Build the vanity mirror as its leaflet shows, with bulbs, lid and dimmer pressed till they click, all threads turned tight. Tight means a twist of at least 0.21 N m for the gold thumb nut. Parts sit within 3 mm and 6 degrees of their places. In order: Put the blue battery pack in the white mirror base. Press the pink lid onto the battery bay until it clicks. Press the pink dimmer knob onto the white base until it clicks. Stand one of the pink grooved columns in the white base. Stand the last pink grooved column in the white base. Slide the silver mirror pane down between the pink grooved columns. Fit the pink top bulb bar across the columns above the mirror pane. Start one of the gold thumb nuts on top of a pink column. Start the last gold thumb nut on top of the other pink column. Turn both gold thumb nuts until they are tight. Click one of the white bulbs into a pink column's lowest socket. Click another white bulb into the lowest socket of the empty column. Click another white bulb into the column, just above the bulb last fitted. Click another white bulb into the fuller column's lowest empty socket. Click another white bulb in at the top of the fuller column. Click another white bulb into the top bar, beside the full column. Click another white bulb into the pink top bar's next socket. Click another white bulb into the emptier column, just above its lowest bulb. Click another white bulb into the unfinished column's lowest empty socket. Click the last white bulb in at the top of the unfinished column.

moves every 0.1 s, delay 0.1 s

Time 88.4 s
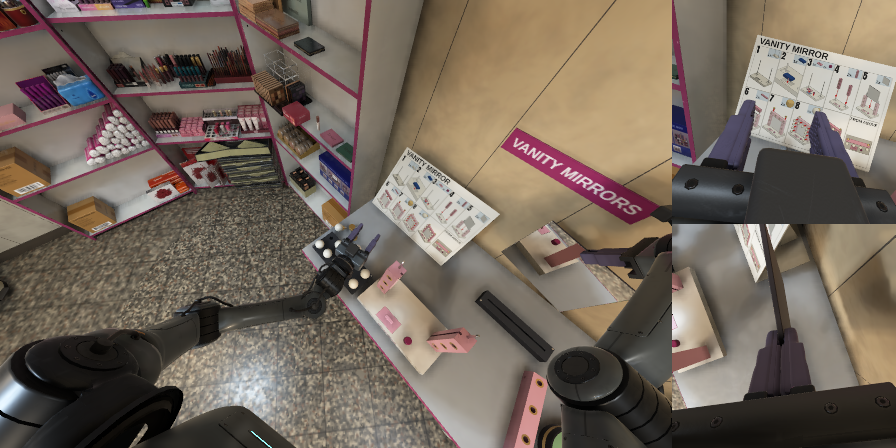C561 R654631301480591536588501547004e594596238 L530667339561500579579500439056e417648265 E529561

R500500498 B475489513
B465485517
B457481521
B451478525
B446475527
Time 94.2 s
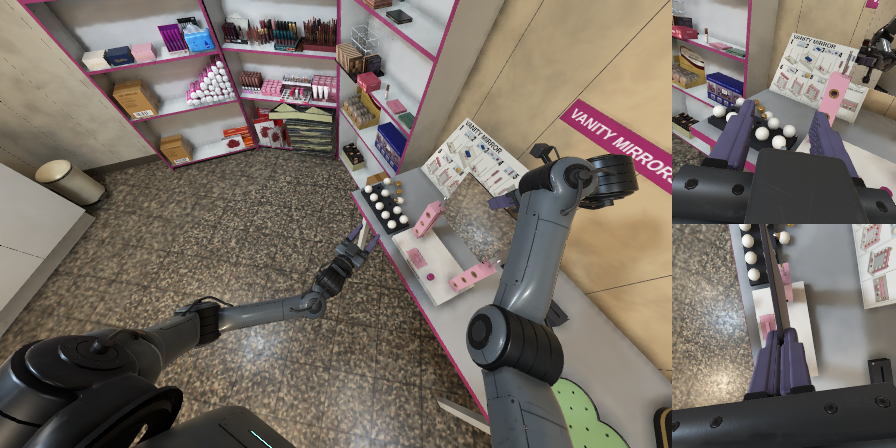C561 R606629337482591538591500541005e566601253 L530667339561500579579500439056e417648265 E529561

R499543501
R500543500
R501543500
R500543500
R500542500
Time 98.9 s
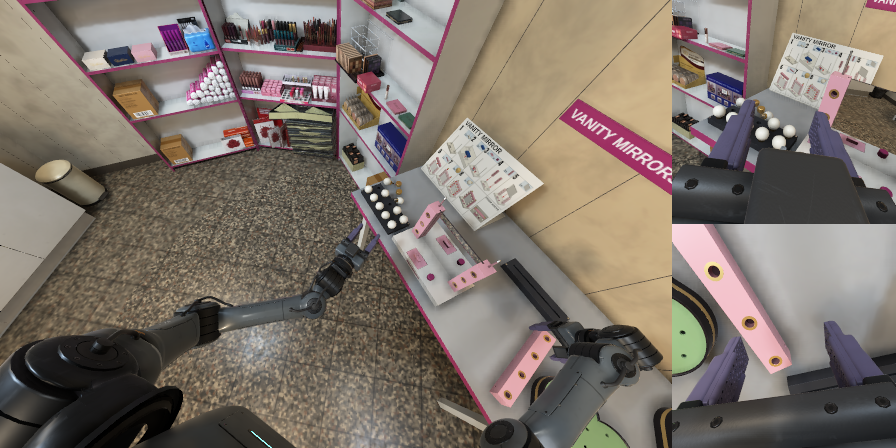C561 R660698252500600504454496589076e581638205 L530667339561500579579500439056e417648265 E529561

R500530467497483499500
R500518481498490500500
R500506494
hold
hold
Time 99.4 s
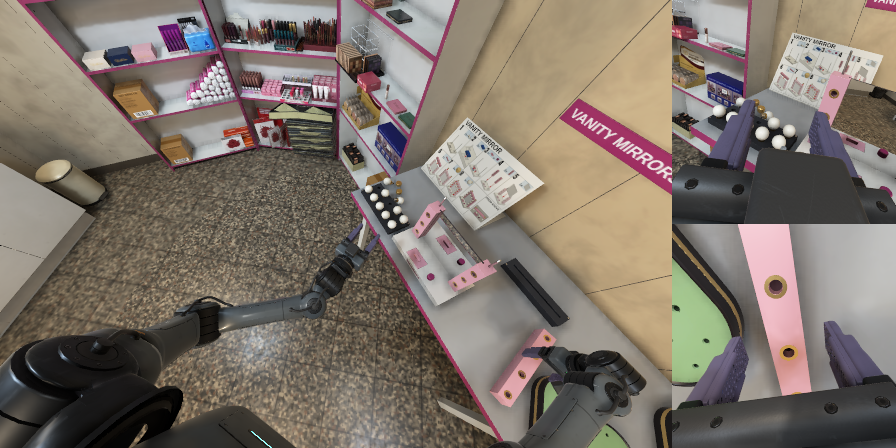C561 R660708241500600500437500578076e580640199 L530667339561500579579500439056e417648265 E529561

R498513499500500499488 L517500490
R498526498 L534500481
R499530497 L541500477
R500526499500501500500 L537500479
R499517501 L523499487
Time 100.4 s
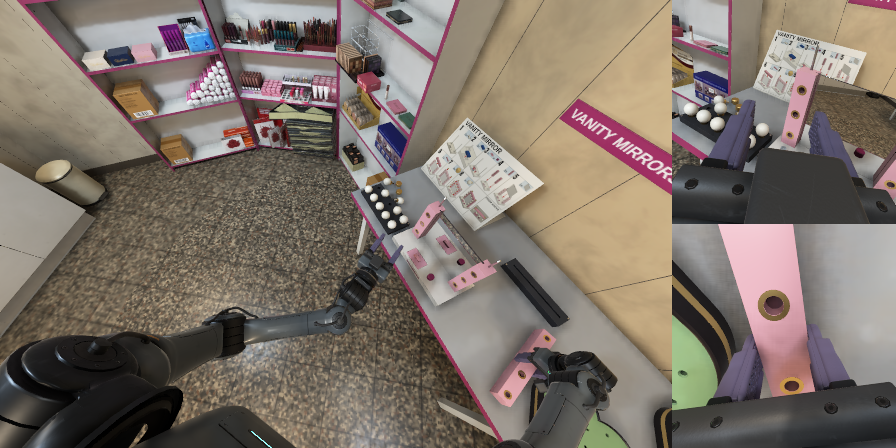C561 R659722240500600500437500578043e582638200 L547667329561500579579500439056e433651259 E529561

R500500500500500500490
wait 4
R500498500
R500486500
R502471501501498498500
R508459507503492491500
R512453513504485483500
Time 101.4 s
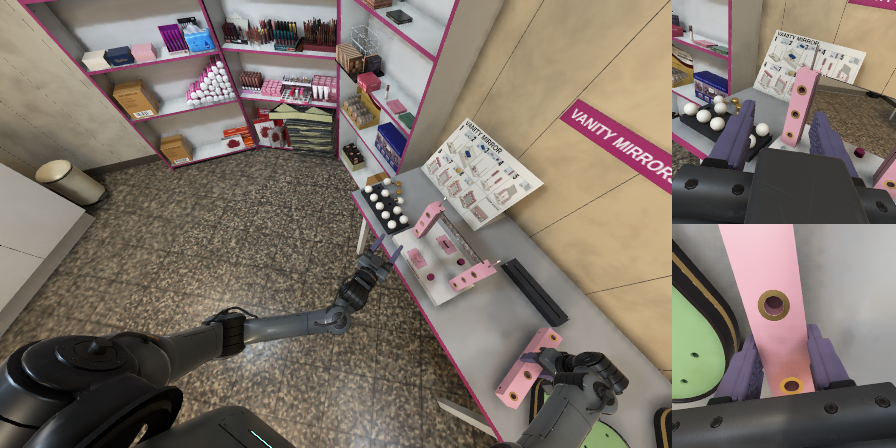C561 R660711241506600502433502574043e578642198 L547667329561500579579500439056e433651259 E529561

R513450515504481478500
R512450513503480476500
R511451511502481475500
R510453510501482475500
R508454508500483474500
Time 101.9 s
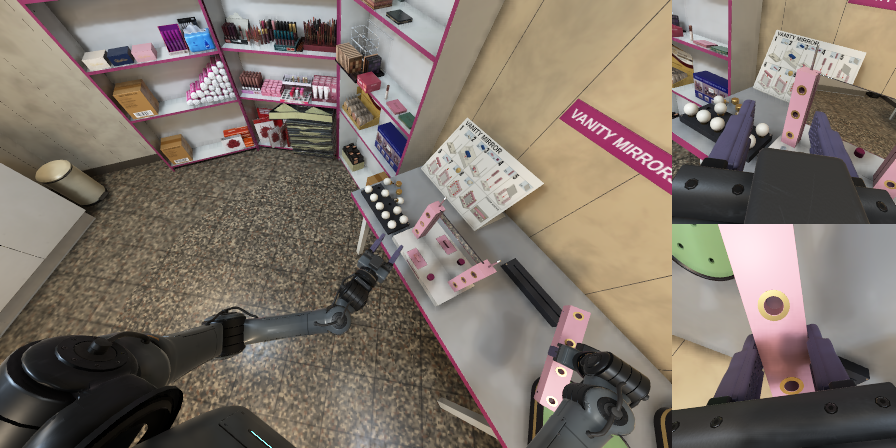C561 R666684248546587516419534547043e571647182 L547667329561500579579500439056e433651259 E529561

R506454506499483473500e513493448
R503455504498483473500
R502456502498484473500
R500457501498485473500
R499457500497485473500
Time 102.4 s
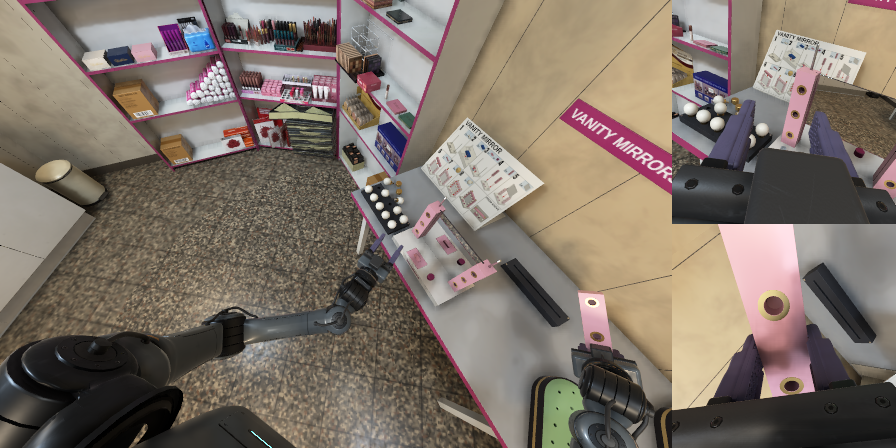C561 R668660250576556533436574522043e582637153 L547667329561500579579500439056e433651259 E529561

R498456498497485473500
R497455495497486472500
R497455493497486472500e510472471
R497455491497486472500e506472473
R497456490498487474500
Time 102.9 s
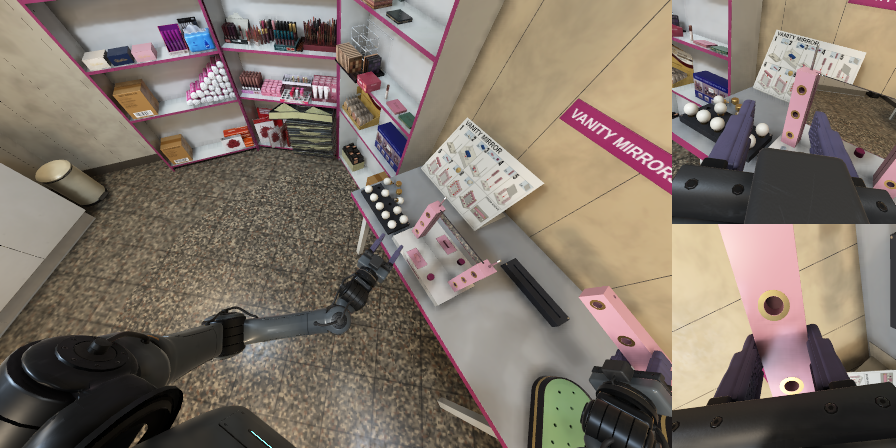C561 R665633247582512556484599502043e591620134 L547668329561500579579500439056e433651259 E529561

R497460490498488478500
R499475494499493487500
hold
hold
R500500500
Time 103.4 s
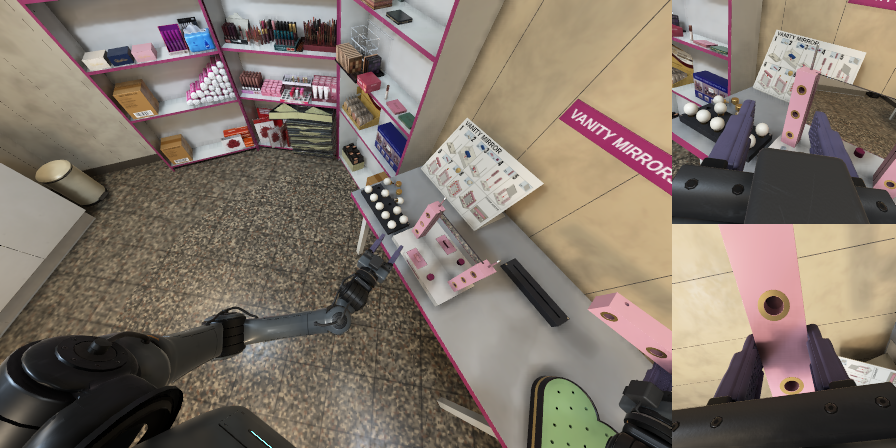C561 R665625245577500563500600500043e592612128 L547668329561500579579500439056e433651259 E529561

B501500500
B503503499
B506508498
B510513496
B514518495
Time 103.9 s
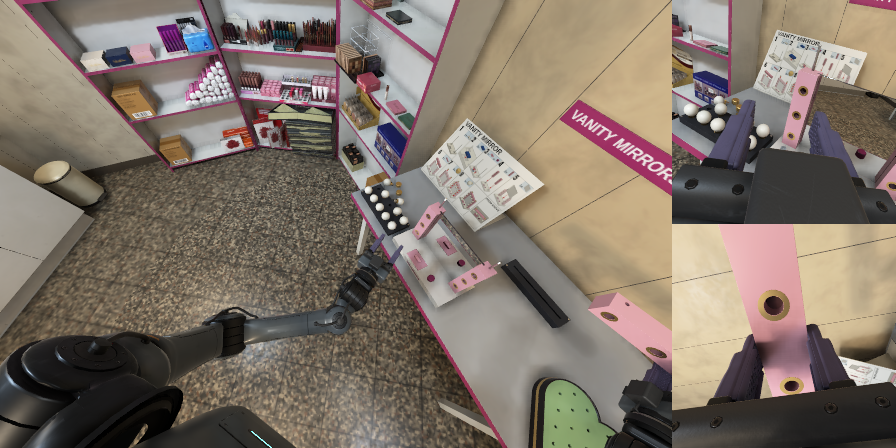C561 R665625244577500563500600500043e593612127 L547668329561500579579500439056e433651258 E529561

B518523493
B522528492
B525533491
B529537490
B532541488
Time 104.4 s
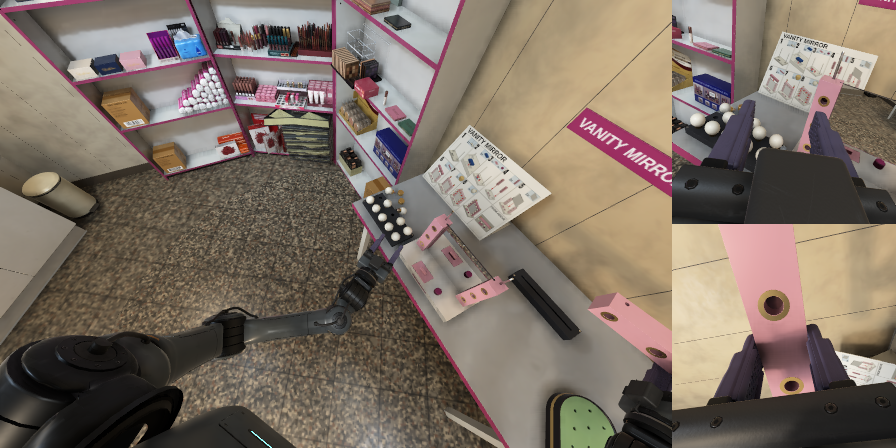C561 R665625244577500563500600500043e594612126 L547668329561500579579500439056e434651256 E529561

B534544487
B537547487
B539550486
B541552485
B542554485
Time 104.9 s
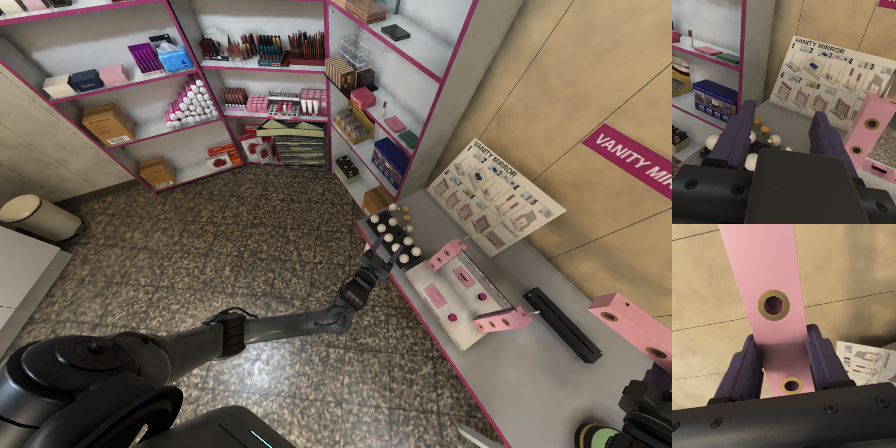C561 R665625245577500563500600500043e592612128 L547668329561500579579500439056e433651259 E529561

R501499500500500499500 B544555484
B544556484
B544556484
B544555484
B544555484
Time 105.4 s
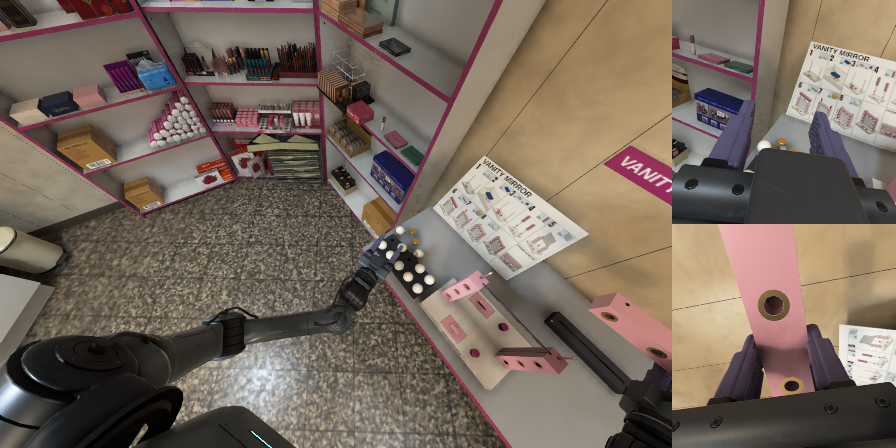C561 R665625244577500563500600500043e592612128 L547668329561500579579500439056e433651259 E529561

B542554485
B540552486
B539549486
B537547486
B535544487
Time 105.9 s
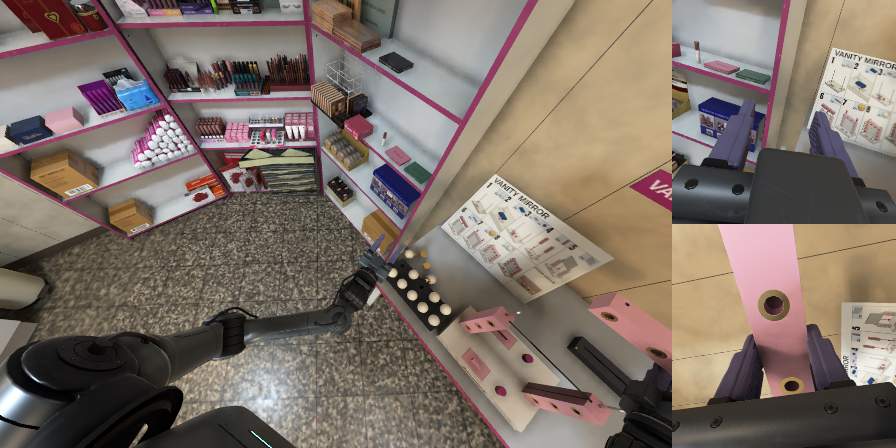C561 R665625245577500563500600500043e592612128 L547668329561500579579500439056e433651259 E529561

B532540489
B528536490
B525532491
B521528492
B518523493
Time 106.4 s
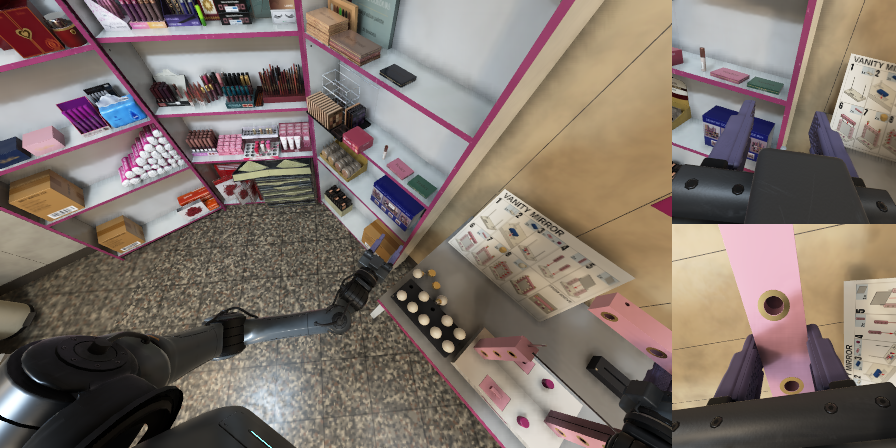C561 R665625245578500563500600500043e593612127 L547668329561500579579500439056e434651258 E529561

B514518495
B510513497
B506508498
hold
hold
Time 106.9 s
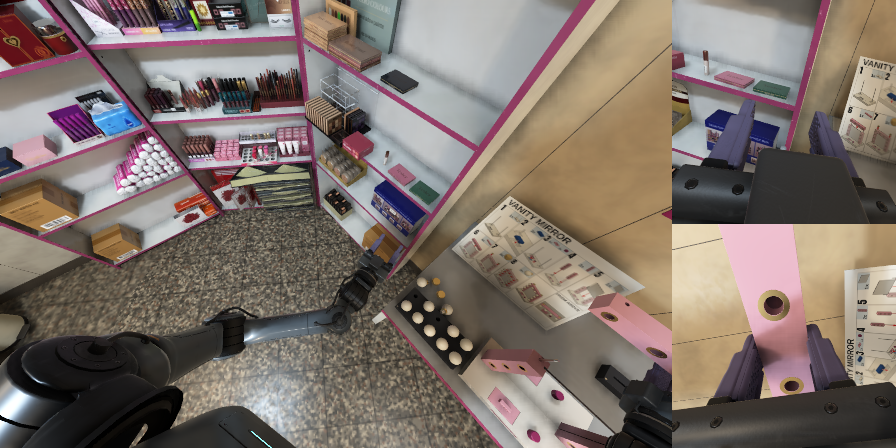C561 R665625245578500563500600500043e592612128 L547668329561500579579500439056e433651259 E529561

hold
E488502
E462507
E429513
E400518
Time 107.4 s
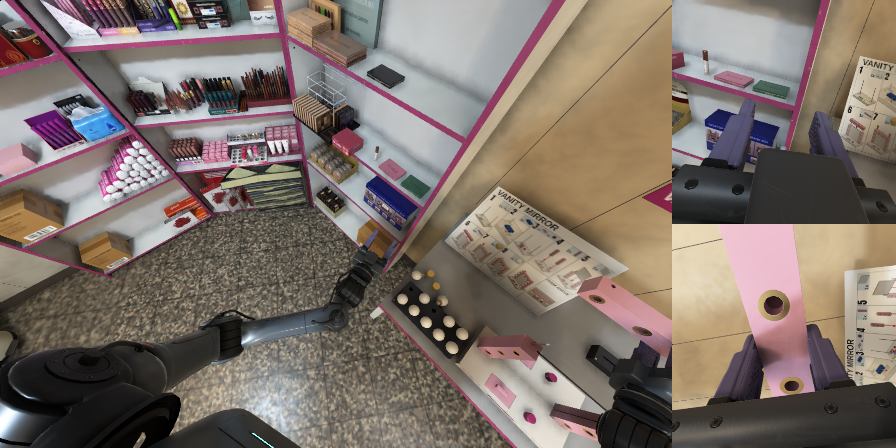C562 R662624267568500573500600500043e606611142 L534667335550500587587500450056e430651250 E522562

E386521
E390520
E413516
E447510
hold
